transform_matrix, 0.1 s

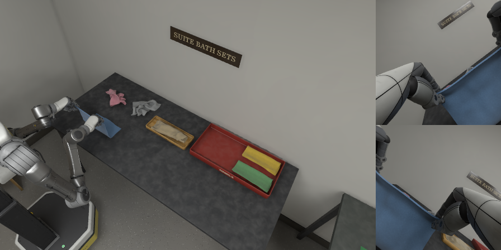R 556 -119 188, 58 9 -81, 80 11 59, 0, tips 17 39 135, 18 55 136, 7 48 68, -11 46 60. L 556 101 188, 58 -9 -81, -80 11 -59, 0, tips 17 -41 135, 17 -58 136, 7 -49 67, -11 -47 60. Base. Camera -22 -1105 1433, 55 32 -77, 56 -83 6
right matrix: -0.140 0.802 0.581 0.556 0.990 0.111 0.086 -0.119 0.005 0.587 -0.809 0.188; gripper: 0.000; thumb: 0.017 0.039 0.135; index: 0.018 0.055 0.136; middle: 0.007 0.048 0.068; ring: -0.011 0.046 0.060
left matrix: -0.141 -0.803 0.579 0.556 -0.990 0.111 -0.087 0.101 0.005 -0.586 -0.810 0.188; gripper: 0.000; thumb: 0.017 -0.041 0.135; index: 0.017 -0.058 0.136; middle: 0.007 -0.049 0.067; ring: -0.011 -0.047 0.060
base: 0.000 0.000 0.000

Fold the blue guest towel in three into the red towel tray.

right matrix: -0.141 0.816 0.561 0.585 0.990 0.113 0.084 -0.120 0.005 0.567 -0.824 0.219; thumb: 0.019 0.064 0.125; index: 0.023 0.032 0.125; ring: -0.011 0.045 0.061
left matrix: -0.141 -0.816 0.561 0.585 -0.990 0.114 -0.083 0.102 0.003 -0.567 -0.824 0.219; thumb: 0.020 -0.066 0.125; index: 0.022 -0.034 0.126; middle: 0.007 -0.048 0.068; ring: -0.011 -0.046 0.060
